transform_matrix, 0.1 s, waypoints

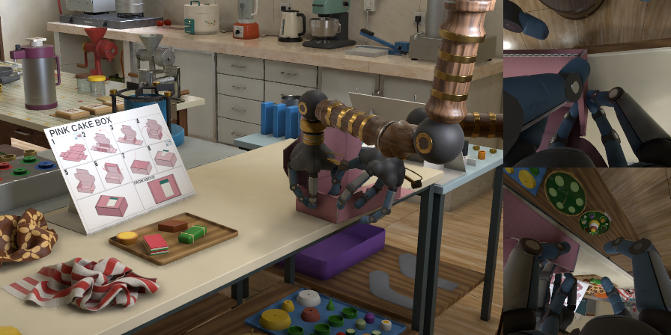R 428 132 72, 50 33 -80, -16 94 29, 92, tips 0 -56 179, 55 0 179, 0 55 179, -55 0 179. L 560 131 45, 6 -9 -99, -65 75 -11, 16, tips 0 11 177, 27 -1 176, 1 -25 177, -10 0 177. Base. Camera -624 1669 734, 65 -70 -29, -74 -68 0
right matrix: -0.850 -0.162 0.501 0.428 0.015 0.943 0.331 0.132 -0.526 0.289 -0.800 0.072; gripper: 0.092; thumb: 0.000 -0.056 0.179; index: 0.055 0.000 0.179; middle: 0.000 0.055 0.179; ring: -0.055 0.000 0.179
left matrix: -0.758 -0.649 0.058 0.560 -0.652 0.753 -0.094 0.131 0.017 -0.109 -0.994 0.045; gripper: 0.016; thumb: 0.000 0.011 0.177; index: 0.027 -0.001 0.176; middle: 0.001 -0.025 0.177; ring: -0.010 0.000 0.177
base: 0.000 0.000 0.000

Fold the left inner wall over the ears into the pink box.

right matrix: -0.854 -0.148 0.498 0.430 0.028 0.944 0.330 0.123 -0.519 0.296 -0.802 0.063; gripper: 0.091; index: 0.056 0.000 0.179; middle: 0.000 0.056 0.179
left matrix: -0.758 -0.650 0.058 0.560 -0.652 0.752 -0.094 0.130 0.017 -0.109 -0.994 0.046; gripper: 0.002; thumb: 0.000 0.008 0.175; index: 0.024 0.001 0.175; middle: -0.001 -0.020 0.175; ring: -0.004 0.000 0.174
